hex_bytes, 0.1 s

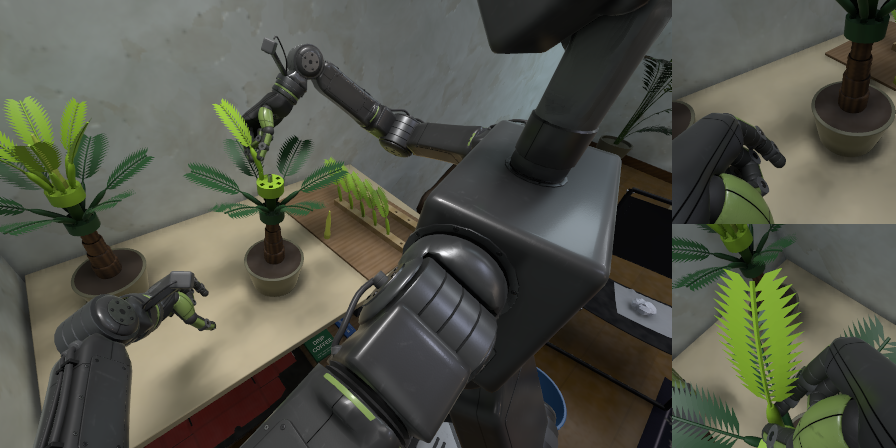R -137 356 607, 5 65 -76, -89 38 26, 0, tips 16 35 124, 16 57 126, 7 45 63, -10 43 55, -22 42 51. L -196 537 351, 45 87 22, 42 1 -91, 40, tips 15 -9 124, 15 -85 125, 7 -43 74, -10 -40 66, -21 -39 59. Base. Camera 745, 6 66 75, 100 -9 0

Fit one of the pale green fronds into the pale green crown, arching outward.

7FB8037FA800800800FFF800800800800800800800800800800800800800800800800800800800800800943800800800800800800800800800800800800800800800800800800
